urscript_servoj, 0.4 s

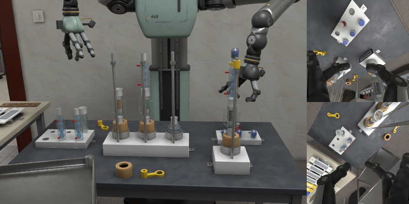R joints 132 44 -132 99 -74 24 91, 556 -326 398, 6 -2 -100, 68 73 2, 35, tips 0 -27 145, 23 102 129, 0 25 147, -23 102 129. L joints 104 66 -123 112 -55 0 -9, 487 319 203, 14 -20 -97, 79 61 -2, 35, tips 0 27 129, 23 -100 131, 0 -25 130, -23 -102 129. Torso joints 793. Base. Camera 1784 105 611, -95 -10 -31, -10 99 -3
servoj([2.2992, 0.7650, -2.2995, 1.7197, -1.2892, 0.4133, 1.5854]) # right
rq_move(184) # right
set_thumb([0.000, -0.027, 0.145]) # right
set_index([0.023, 0.102, 0.129]) # right
set_middle([0.000, 0.025, 0.147]) # right
set_ring([-0.023, 0.102, 0.129]) # right
servoj([1.8091, 1.1562, -2.1522, 1.9576, -0.9558, 0.0048, -0.1530]) # left
rq_move(184) # left
set_thumb([0.000, 0.027, 0.129]) # left
set_index([0.023, -0.100, 0.131]) # left
set_middle([0.000, -0.025, 0.130]) # left
set_ring([-0.023, -0.102, 0.129]) # left
set_torso([0.793])
set_base([0.000, 0.000, 0.0000])

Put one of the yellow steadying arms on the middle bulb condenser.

servoj([2.1545, 0.8441, -2.3313, 1.5802, -1.2404, 0.3855, 1.6646]) # right
rq_move(185) # right
set_index([0.023, 0.103, 0.130]) # right
set_middle([0.000, 0.025, 0.146]) # right
set_index([0.023, -0.104, 0.128]) # left
set_middle([0.000, -0.026, 0.131]) # left
